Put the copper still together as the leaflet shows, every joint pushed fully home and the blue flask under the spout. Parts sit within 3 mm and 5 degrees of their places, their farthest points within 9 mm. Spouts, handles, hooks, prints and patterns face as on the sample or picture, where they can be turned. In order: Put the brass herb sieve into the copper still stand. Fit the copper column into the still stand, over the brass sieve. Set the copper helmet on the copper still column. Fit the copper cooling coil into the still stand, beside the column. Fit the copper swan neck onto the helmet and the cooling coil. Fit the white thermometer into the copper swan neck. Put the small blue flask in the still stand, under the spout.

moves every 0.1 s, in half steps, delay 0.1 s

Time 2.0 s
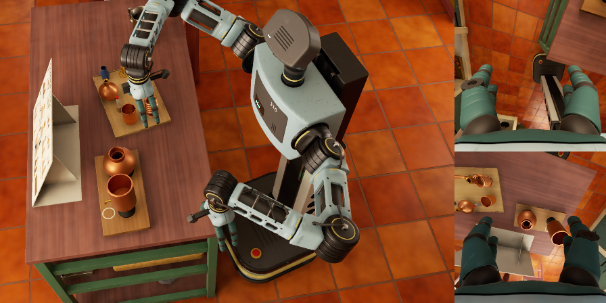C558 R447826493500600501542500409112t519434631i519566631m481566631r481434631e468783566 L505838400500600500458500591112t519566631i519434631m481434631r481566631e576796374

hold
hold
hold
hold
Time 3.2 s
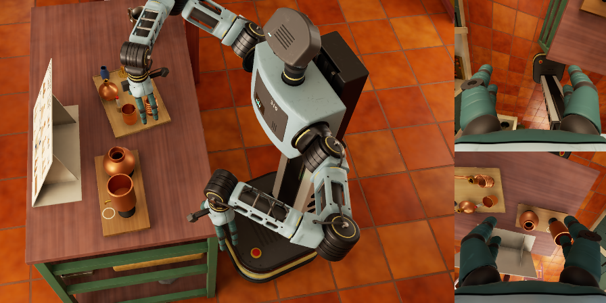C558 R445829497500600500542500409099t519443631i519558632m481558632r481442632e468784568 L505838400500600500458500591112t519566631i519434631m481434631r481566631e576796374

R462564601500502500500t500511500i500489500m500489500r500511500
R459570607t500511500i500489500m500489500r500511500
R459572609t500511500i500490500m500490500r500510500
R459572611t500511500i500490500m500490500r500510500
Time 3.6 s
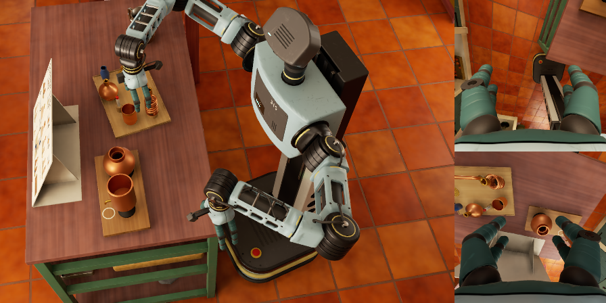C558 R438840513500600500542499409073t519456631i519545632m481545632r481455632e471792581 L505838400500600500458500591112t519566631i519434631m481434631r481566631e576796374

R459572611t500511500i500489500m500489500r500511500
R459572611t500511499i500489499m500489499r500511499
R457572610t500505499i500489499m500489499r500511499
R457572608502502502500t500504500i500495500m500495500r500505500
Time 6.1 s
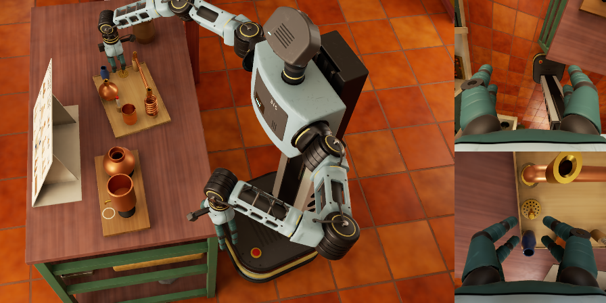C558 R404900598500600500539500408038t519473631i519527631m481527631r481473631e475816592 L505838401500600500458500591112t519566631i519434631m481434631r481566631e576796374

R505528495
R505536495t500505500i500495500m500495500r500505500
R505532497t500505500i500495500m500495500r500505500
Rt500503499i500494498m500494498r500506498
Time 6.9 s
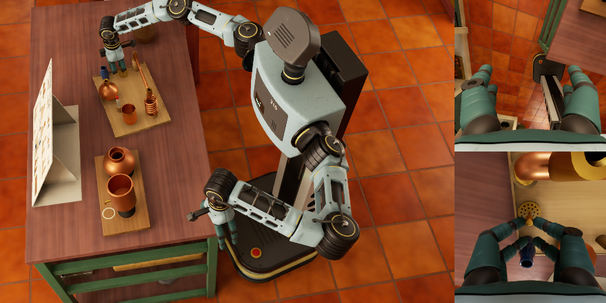C558 R405906597500600500539500408009t519486629i519511628m481510628r481490628e474819590 L504838401500600500458500591112t519566631i519434631m481434631r481566631e576796374

Rt500495503i500509504m500508504
Rt500494503i500510504
Rt500498501i500504502
R504496499i500500499r500498501
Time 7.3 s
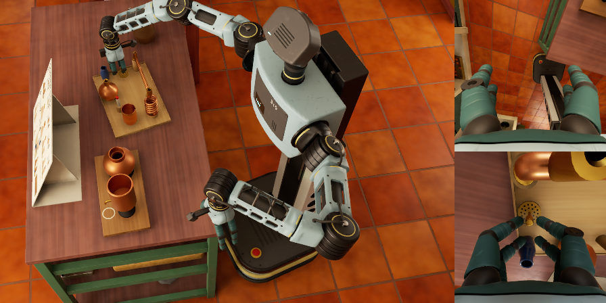C558 R405906597500600500539500408020t519482632i519518631m481516631r481484630e474819590 L504838401500600500458500591112t519566631i519434631m481434631r481566631e576796374

Rt500501499i500498499m500501500
hold
hold
hold
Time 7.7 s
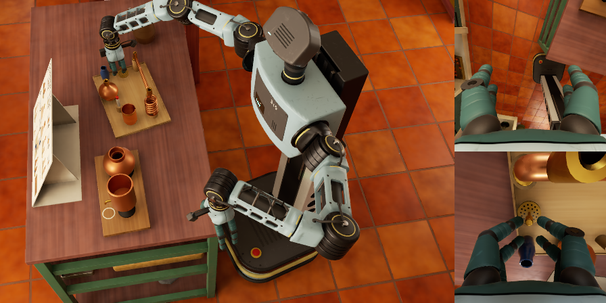C558 R405906597500600500539500408020t519482631i519518631m481518631r481482631e474819590 L504838401500600500458500591112t519566631i519434631m481434631r481566631e576796374

R502498500t500505500i500495500m500495500r500505500
R504498503
Rt500505500i500495500m500495500r500505500
Rt500505500i500495500m500495500r500505500
R502498500t500505500i500495500m500495500r500505500
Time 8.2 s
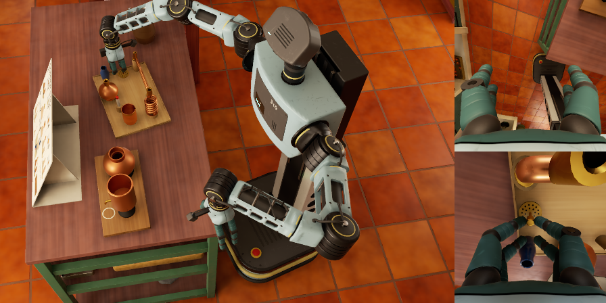C558 R405906598500600500539500408010t519487631i519514631m481513631r481487631e474819590 L504838401500600500458500591112t519566631i519434631m481434631r481566631e575796374

Rt500499500i500501500m500495500r500505500
Ri500500499m500495500r500505500
Ri500500499m500495500r500505500
Rt500502499i500497499m500499499r500501499
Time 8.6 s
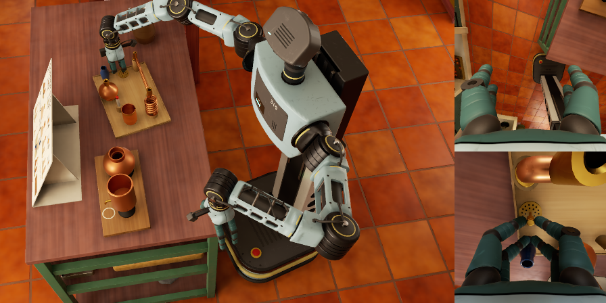C558 R405906598500600500539500408011t519487631i519514631m481507631r481492631e474819590 L504838401500600500458500591112t519566631i519434631m481434631r481566631e576796374

Rt500507498i500491497m500494497r500506497
Rt500510496i500485494m500488493r500512493
Rt500511495i500483492m500485492r500515492
Rr500514493
Rt500510496i500484493
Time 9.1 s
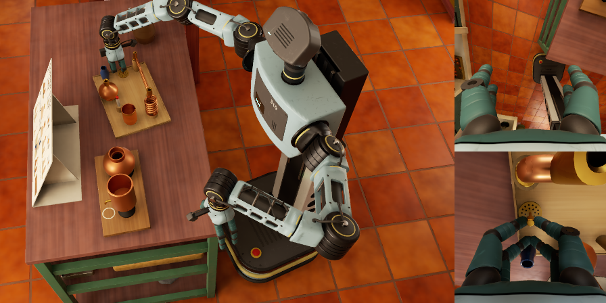C558 R405906598500600500539500408007t519489630i519512631m481505630r481494630e474819590 L504838401500600500458500591112t519566631i519434631m481434631r481566631e575796374

R502484498
R503458496
R505428483
R507406461
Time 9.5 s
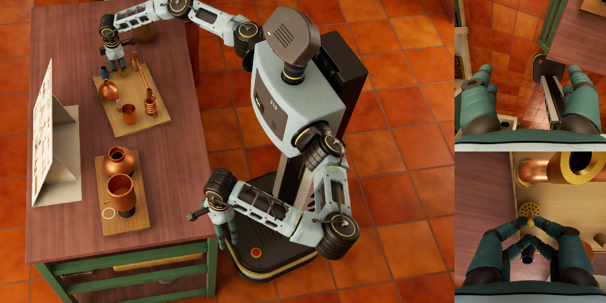C558 R405903597500600500539500408007t519489630i519512631m481505630r481494630e475818591 L504838401500600500458500591112t519566631i519434631m481434631r481566631e576796374

R510400433
R512408405
R512422384
R514440371e493476491
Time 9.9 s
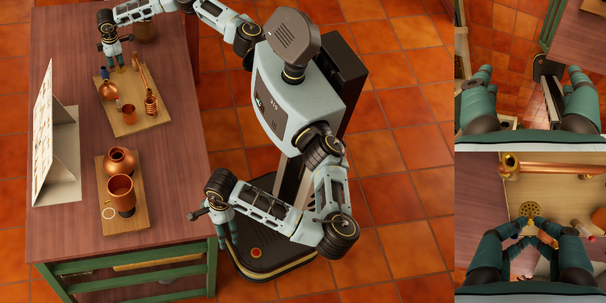C558 R406888586499600500539500408007t519489630i519512631m481505630r481494630e479812596 L505838401500600500458500591112t519566631i519434631m481434631r481566631e575796374

R514454360e480476476
R515466356498500500500
R517472357
R517474357
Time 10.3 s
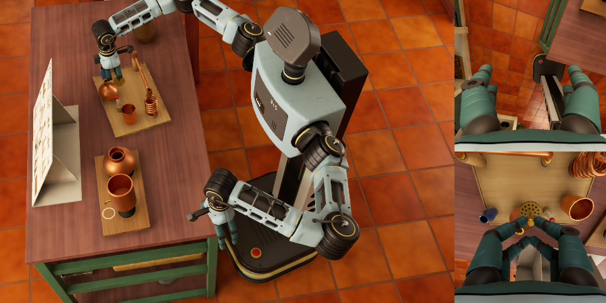C558 R407880564499600500539500408007t519489630i519512631m481505630r481494630e477808594 L504838401500600500458500591112t519566631i519434631m481434631r481566631e575796374

R517474357
R517476357
R517476357e458482428
R517476357e459480420
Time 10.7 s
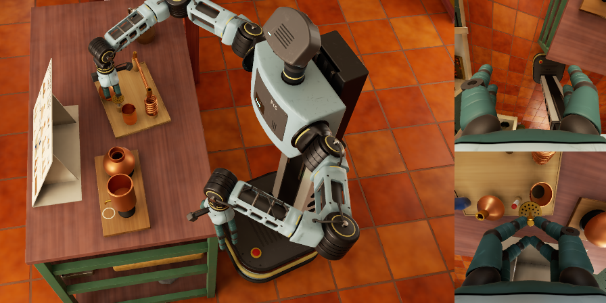C558 R409876540499600500539500408007t519489630i519512631m481505630r481494630e471805586 L504838401500600500458500591112t519566631i519434631m481434631r481566631e575796374

R515474356498500500500e460482412
R515474356e465482407
R517476357
R516476359
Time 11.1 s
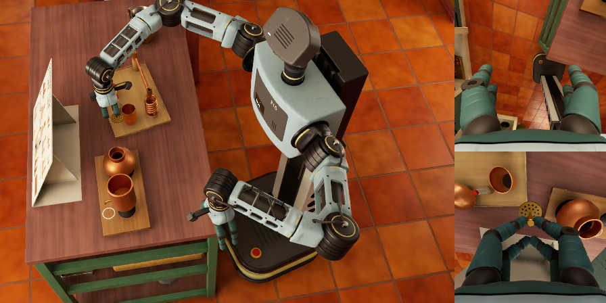C558 R411873516500600500539500408007t519489630i519512631m481505630r481494630e465802573 L505838400500600500458500591112t519566631i519434631m481434631r481566631e576796374

R516476363
R515478367498500500500
R512488384
R511508411
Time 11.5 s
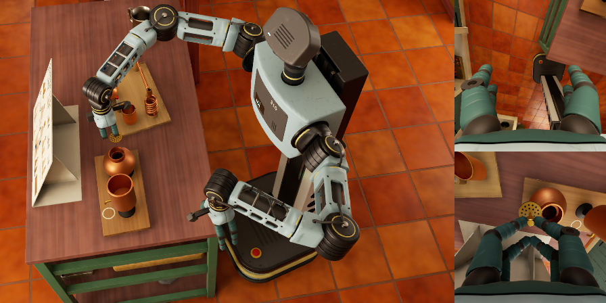C558 R413869493500600500539500408007t519489630i519512631m481505630r481494630e461801555 L505838400500600500458500591112t519566631i519434631m481434631r481566631e576796374

R508516443
R505514470
hold
hold
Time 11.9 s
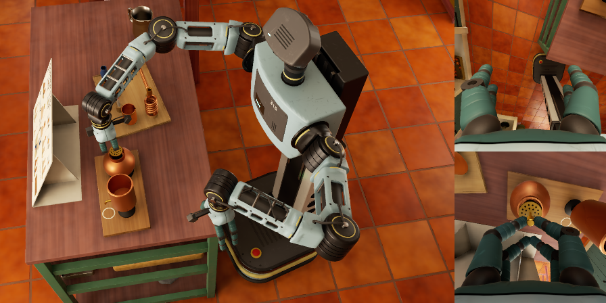C558 R414871483500600499539499408007t519489630i519512631m481505630r481494630e460803544 L505838400500600500458500591112t519566631i519434631m481434631r481566631e576796374

hold
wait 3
R501500504
hold
hold
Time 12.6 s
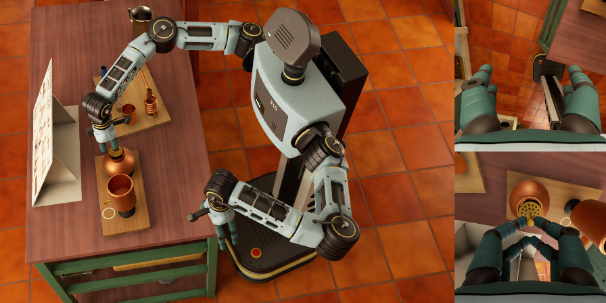C558 R414871483500600499539499408007t519489630i519512631m481505630r481494630e460803544 L505838400500600500458500591112t519566631i519434631m481434631r481566631e576796374

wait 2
R503500505498500498500
R503502505
R503506505
R502510502500500498500
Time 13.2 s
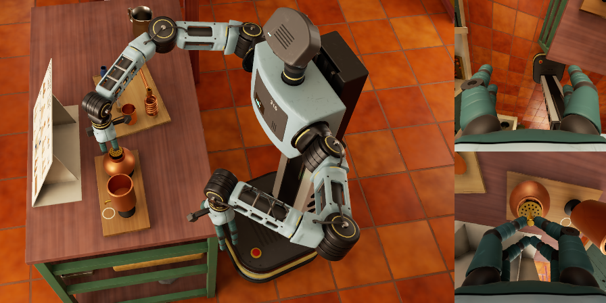C558 R414872484501600499539498408007t519489630i519512631m481505630r481494630e460803545 L505838400500600500458500591112t519566631i519434631m481434631r481566631e576796374

R502514502
R502520502
R502524502
R502524502
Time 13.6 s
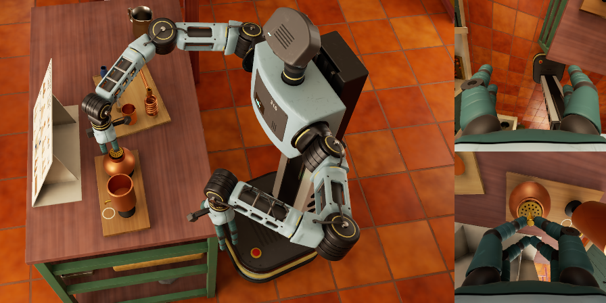C558 R414874484502600499539498408007t519489630i519512631m481505630r481494630e460804544 L505838400500600500458500591112t519566631i519434631m481434631r481566631e576796374

R502524502
R504524503
hold
Rt500509496i500483492
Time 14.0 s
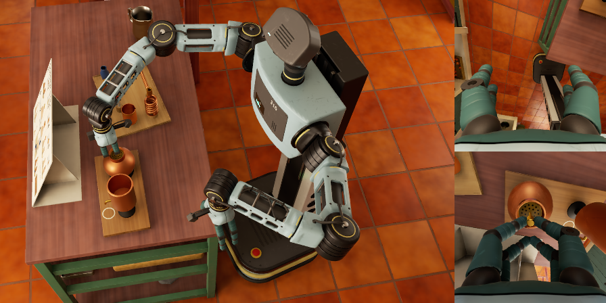C558 R414878484502600499539498408007t519489630i519512631m481505630r481494630e460806544 L505838400500600500458500591112t519566631i519434631m481434631r481566631e576796374

R502502502
hold
hold
R502498500
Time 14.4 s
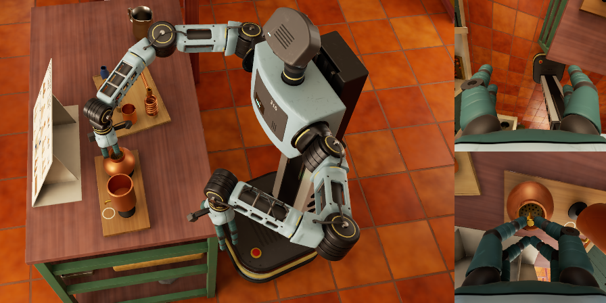C558 R414880484502600499539498408007t519489630i519512631m481505630r481494630e460807544 L505838400500600500458500591112t519566631i519434631m481434631r481566631e576796374

Rt500505499i500491497m500493497r500507497
R502498502t500500501i500501500m500501500r500501500
Rt500498500i500502500m500502500r500498500
Rt500496500i500504500m500504500r500496500
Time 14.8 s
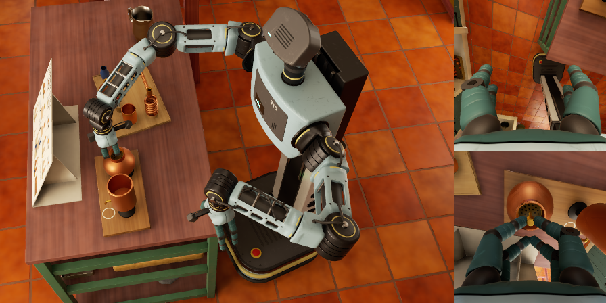C558 R414880484502600499539498408008t519488631i519513631m481506630r481494630e460807543 L505838400500600500458500591112t519566631i519434631m481434631r481566631e576796374

R503486507500498500500t500489499i500510499m500513500r500487500
R504462513500494500500t500478500i500522500m500525501r500475501
R506444536500490500500t500475500i500525500m500530501r500470501
R510446571500486502500i500518500
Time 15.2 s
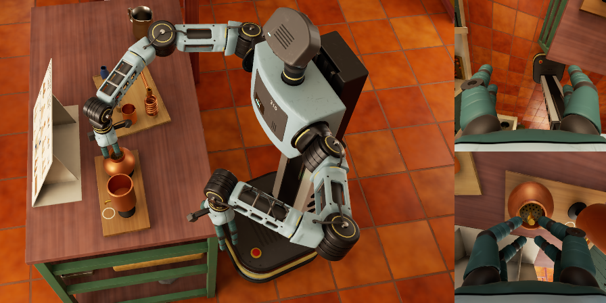C558 R414878484502600499540498408031t519476631i519523631m481519631r481482631e460806544 L505838400500600500458500591112t519566631i519434631m481434631r481566631e576796374

R514466608500482502500
R518496631500480500500i500504500m500506499
R520518642500480500500
R520532643502480500500e531508615
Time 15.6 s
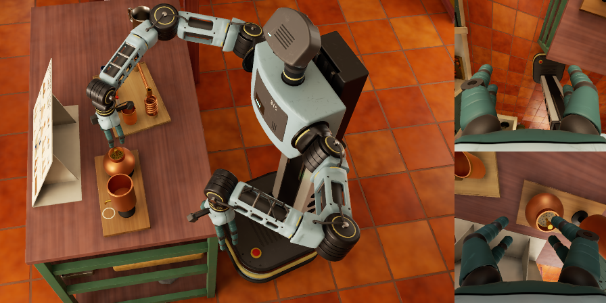C558 R416871498501600499548499412065t519459631i519540631m481540631r481460631e461802560 L505838400500600500458500591112t519566631i519434631m481434631r481566631e576796374

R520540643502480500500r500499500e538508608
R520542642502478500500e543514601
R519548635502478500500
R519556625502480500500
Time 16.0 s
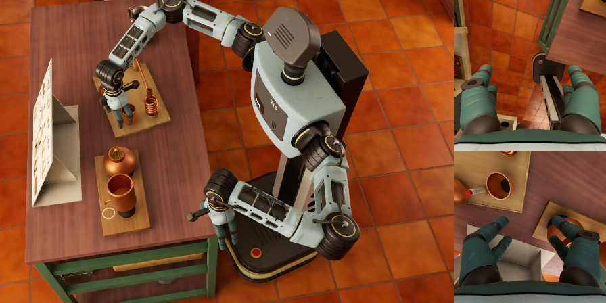C558 R419877522500600499558499419066t519459631i519541631m481541631r481459631e467803579 L505838400500600500458500591112t519566631i519434631m481434631r481566631e576796374

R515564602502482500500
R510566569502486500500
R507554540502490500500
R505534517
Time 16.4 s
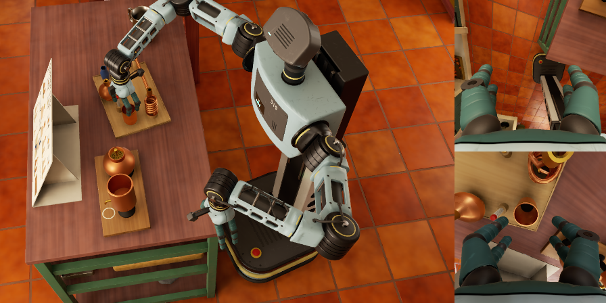C558 R421887540500600499567500425066t519459631i519541631m481542631r481459631e474808591 L505838401500600500458500591112t519566631i519434631m481434631r481566631e576796374

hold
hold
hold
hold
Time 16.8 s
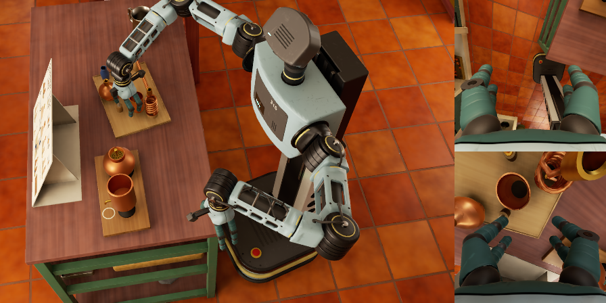C558 R422891542500600500568500427066t519459631i519541631m481542631r481459631e474809591 L505838401500600500458500591112t519566631i519434631m481434631r481566631e575796374

hold
hold
R500498498
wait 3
R504478503500516500500
R505458507500530500500
R509446516498544500500
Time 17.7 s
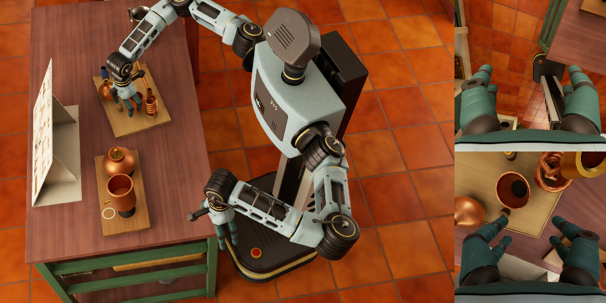C558 R422891542500600500567500426066t519459631i519541631m481542631r481459631e474809591 L504838401500600500458500591112t519566631i519434631m481434631r481566631e575796374

R515452529500548500500
R519472542500550498500
R524492551500548498500
R523512553500548498500
